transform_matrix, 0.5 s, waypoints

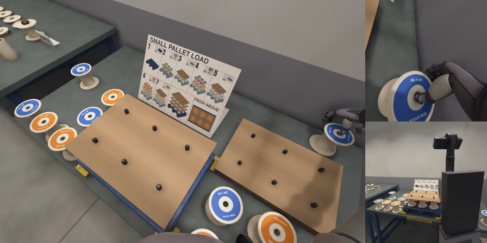R 511 -552 87, -10 -4 -99, 96 26 -10, 51, tips 13 7 105, 18 71 106, 3 71 105, -11 72 102. Base. Camera 122 2 634, 57 4 -82, 7 -100 0
matrix: -0.261 0.961 -0.096 0.511 0.965 0.257 -0.043 -0.552 -0.017 -0.104 -0.994 0.087; gripper: 0.051; thumb: 0.013 0.007 0.105; index: 0.018 0.071 0.106; middle: 0.003 0.071 0.105; ring: -0.011 0.072 0.102
base: 0.000 0.000 0.000

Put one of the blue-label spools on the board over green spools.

matrix: -0.261 0.961 -0.096 0.511 0.965 0.258 -0.043 -0.552 -0.017 -0.104 -0.994 0.087; gripper: 0.040; thumb: 0.013 0.010 0.105; index: 0.018 0.062 0.106; middle: 0.003 0.062 0.105; ring: -0.010 0.063 0.102
